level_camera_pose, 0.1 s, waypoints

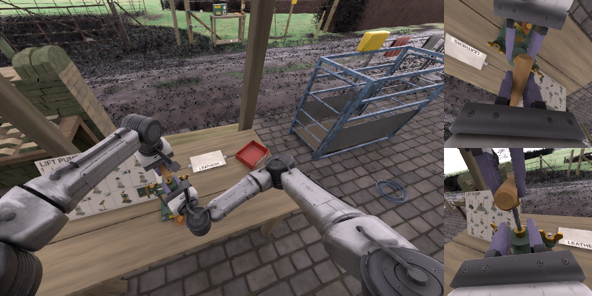R -185 504 285, -66 0 75, 75 0 66, 32. L -208 441 309, 0 100 0, -75 0 -66, 22. Base. Camera 1520, 0 74 67, 100 0 0
R454626321434500575575500566032 L448610327500600500425500434022 B500500500

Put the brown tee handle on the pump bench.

R458626317434500575575499566032 L447607327500600500424500435000
